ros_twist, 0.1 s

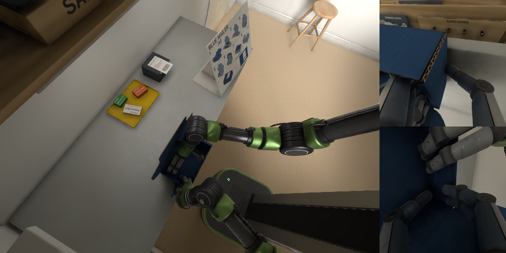R 525 81 861, 7 81 -58, -3 58 81, 19, tips 0 -27 146, 12 8 140, -12 11 144. L 478 115 822, 42 -28 -86, 15 96 -24, 5, tips 0 11 144, 12 -12 144, -12 -11 148. Base. Camera 470 178 1617, 10 -38 -92, -89 -45 9

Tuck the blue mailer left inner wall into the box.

right_twist: {linear: {x: 0.000, y: -0.007, z: 0.009}, angular: {x: 0.00, y: 0.00, z: 0.00}}
right_gripper: {position: 0.020}
right_thumb: {thumb_x: 0.000, thumb_y: 0.000, thumb_z: 0.000}
right_index: {index_x: 0.000, index_y: 0.158, index_z: 0.082}
right_middle: {middle_x: 0.000, middle_y: 0.132, middle_z: 0.041}
left_twist: {linear: {x: 0.003, y: -0.004, z: 0.004}, angular: {x: 0.00, y: 0.00, z: 0.00}}
left_gripper: {position: 0.000}
left_thumb: {thumb_x: 0.000, thumb_y: 0.000, thumb_z: 0.000}
left_index: {index_x: 0.000, index_y: 0.000, index_z: 0.000}
left_middle: {middle_x: 0.000, middle_y: 0.000, middle_z: 0.000}
cmd_vel: {linear: {x: 0.000, y: 0.000}, angular: {z: 0.00}}
